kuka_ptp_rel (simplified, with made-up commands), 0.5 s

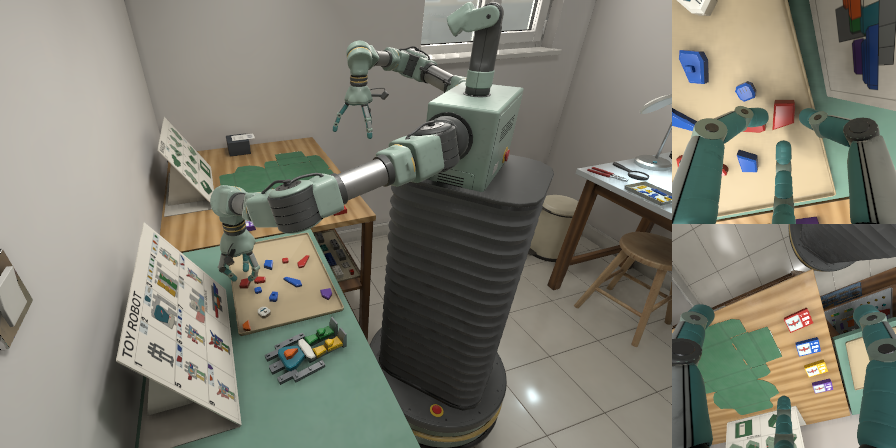R joints 102 29 -82 108 -119 124 128, 441 -102 310, 0 0 -100, 0 100 0, 142, tips 0 -82 147, 71 41 147, -71 41 147. L joints 74 67 -92 84 -120 86 55, 467 493 45, 0 0 -100, 46 89 0, 37, tips 0 26 147, 23 -13 147, -23 -14 147. Torso joints 396. Base. Camera -230 1049 748, 47 -70 -54, -83 -55 -1

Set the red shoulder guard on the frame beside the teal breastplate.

L: PTP_REL {A1 -2.97, A2 -1.09, A3 0.37, A4 -1.92, A5 0.59, A6 -3.43, A7 0.71}
L: GRIP(37.1)
